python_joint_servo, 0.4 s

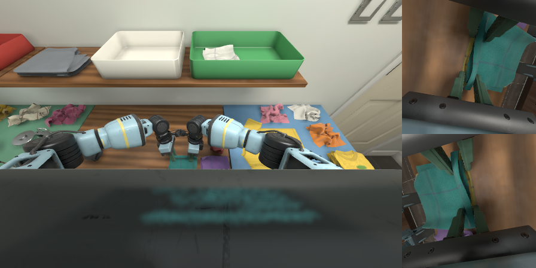R joints 62 2 -83 63 75 -78 -30, 387 51 798, -27 17 -95, 96 0 -27, 20. L joints 64 32 -87 83 83 -74 -39, 389 141 799, -27 -19 -95, -96 -1 27, 20. Torso joints 518. Base. Head 0 54. Camera 83 0 1432, 58 0 -81, 0 -100 0
right.servo_j([1.086, 0.038, -1.447, 1.097, 1.307, -1.365, -0.530])
right.gripper.move(0.020)
left.servo_j([1.121, 0.552, -1.514, 1.451, 1.447, -1.293, -0.681])
left.gripper.move(0.020)
torso.move(0.518)
base.move(0.000, 0.000, 0.000)
head.move(0.002, 0.949)

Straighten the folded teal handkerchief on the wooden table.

right.servo_j([1.084, 0.035, -1.443, 1.089, 1.318, -1.373, -0.537])
left.servo_j([1.118, 0.551, -1.514, 1.448, 1.460, -1.303, -0.685])
head.move(0.001, 0.948)
